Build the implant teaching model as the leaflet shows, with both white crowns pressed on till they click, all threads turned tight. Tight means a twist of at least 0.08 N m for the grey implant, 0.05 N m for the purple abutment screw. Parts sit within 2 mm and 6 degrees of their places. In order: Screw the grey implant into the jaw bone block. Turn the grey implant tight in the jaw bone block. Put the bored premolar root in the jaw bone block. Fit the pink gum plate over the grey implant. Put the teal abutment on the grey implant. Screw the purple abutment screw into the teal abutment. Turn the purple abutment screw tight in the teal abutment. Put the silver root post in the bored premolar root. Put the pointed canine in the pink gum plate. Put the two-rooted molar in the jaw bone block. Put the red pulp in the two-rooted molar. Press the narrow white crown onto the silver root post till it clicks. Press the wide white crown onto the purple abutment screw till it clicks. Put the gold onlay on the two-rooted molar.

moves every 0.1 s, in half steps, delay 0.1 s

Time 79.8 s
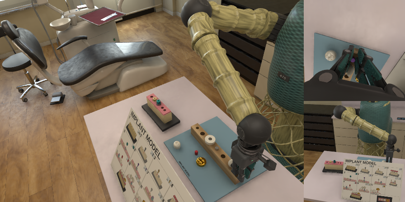C541 R556679347500600500411500455014e532581457

hold
R500488500500500500490
R500476500
R500468500
R500464500
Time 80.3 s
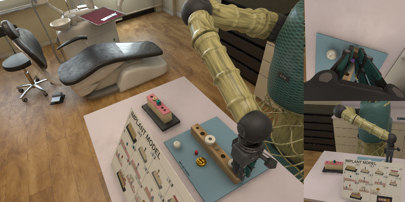C541 R556675347500600500411500455013e533578458

R498450501e504482512
R495436507e502476521
R481436529e495472540
R464446554e486474563
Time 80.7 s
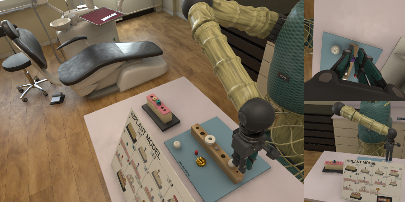C541 R553663350500600500411500455013e533573464

R443468575e476484583
R432486592502498499500e469494596
R428496598e469502600
R428498598502498499500e475502602
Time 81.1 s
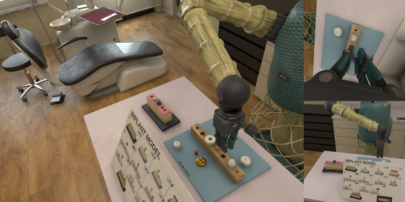C541 R539658368500600499411500454013e527570485

R428500598e477504603
R428498598501498502500e481508601
R426498599501496502500e487508600
R428498598e492510600
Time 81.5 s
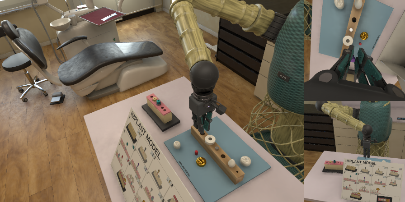C541 R523658390500600499412499452013e522572508

R430496597502498499500e494512597
R428496598e499514592
R427498596e503514592
R427498596501498502500e504518589
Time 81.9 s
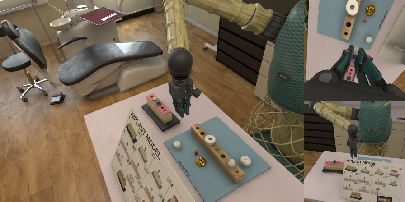C541 R507657412500600499413500451013e522575530

R428496598e507520586
R432498596502498499500e510520580
R439500584502498499500e510518566
R450502565e507516550
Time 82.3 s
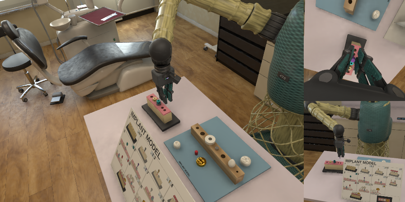C541 R492657433501600499414500450013e524580548

R470512539
R488522517
R497516504
hold
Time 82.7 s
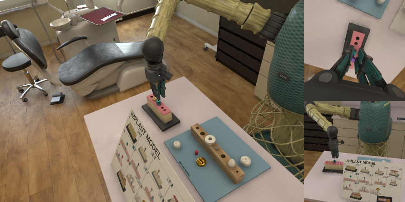C541 R487660439500600500414500450013e524582552

hold
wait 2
R501500497
hold
hold
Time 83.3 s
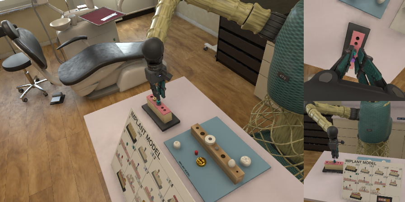C541 R488660439500600500414500450013e524582552

hold
R501508497
R501516497
R500518500
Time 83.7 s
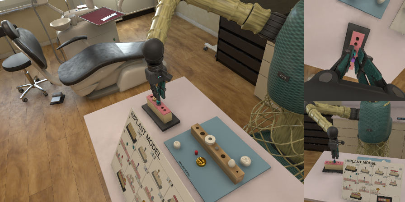C541 R488662439500600500414500450013e524583551

R500514500
R502508499
hold
hold
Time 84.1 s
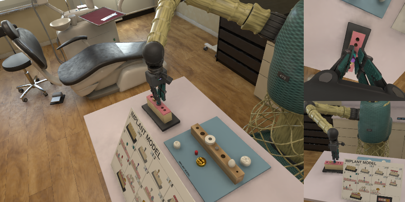C541 R488664439500600500414500450013e523583551

hold
hold
R500508500
R500516500
R502520499
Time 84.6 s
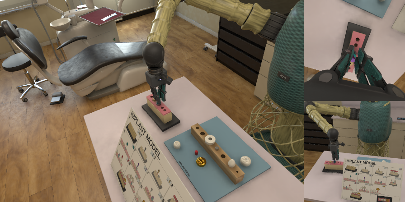C541 R488666439500600500414500450013e523584551

R502518499
R502510499
R499502498500506500500e498508501
R496502496500544500500e500498496
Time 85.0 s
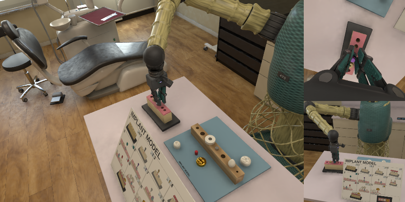C541 R488668439500600500413500451013e523585551

R490502494500584500500
R487502495500602500500e505478487
R487502497501606502500e504482489
R487502502501606502500e506478490
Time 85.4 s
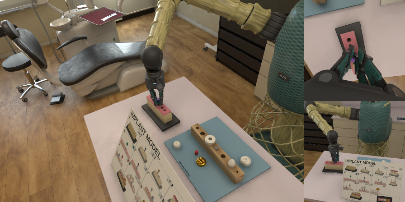C541 R485668438500600500402500521013e524581548

R488502504501606502500e508474489
R489502505501606502500e511472490
R490504507501606502500e512472492
R493504508501604502500e513470491
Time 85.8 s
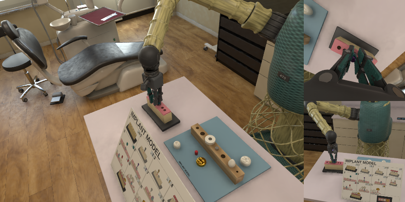C541 R483668440501600500447500585013e526575546

R495504509501606502500e514468493
R498504510501606502500e515464490
R501504511501606502500e517462489
R503504510501606502500e520462486
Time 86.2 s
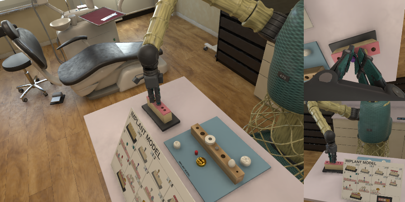C541 R482668443500600500525500597013e529568545

R504504509501606502500e521460483
R508504507503606501500e521458479
R510504506502606499500e522454473
R511504504502608499500e524452468
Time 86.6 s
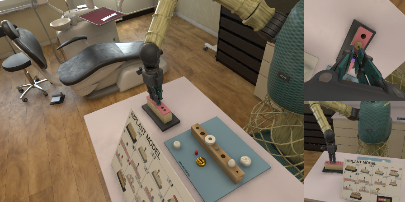C541 R484668445500600499587500549013e534558541

R513504500503610501500e528450462
R513504498503596501500e525454461
R508504498502554499500
hold
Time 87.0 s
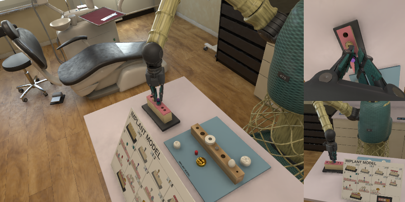C541 R486668446500600500599500486013e539550535

R499504498500502500500
hold
hold
R501502497e505494491
